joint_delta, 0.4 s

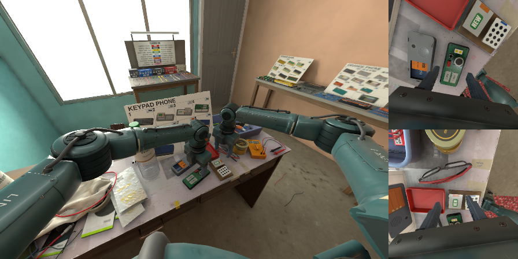R joints 80 47 -88 88 83 -84 -78, 511 -260 82, 0 1 -100, -88 -48 -1, 60. L joints 85 -11 -103 60 93 -77 11, 459 -122 57, -1 0 -100, -87 -50 1, 64. Torso joints 327. Base. Head -14 36. Camera 115 -22 530, 78 -20 -59, -24 -97 0

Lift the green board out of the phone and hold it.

B500500494
